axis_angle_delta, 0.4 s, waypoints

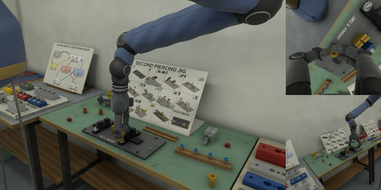R 455 -304 60, -1 0 -100, 98 21 -1, 10, tips 0 -19 158, 15 3 154, -15 22 161. Base. Camera -317 -604 521, 91 25 -34, 27 -96 2

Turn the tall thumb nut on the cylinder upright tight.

position: 0.1 0.0 0.0; rotation: 0.03 0.01 -1.00 2.9; gripper: 0.1; thumb: 0.0 2.0 -1.1; index: 0.0 0.2 0.4; middle: 0.0 -2.4 -1.3
base: 0.0 0.0 0.0
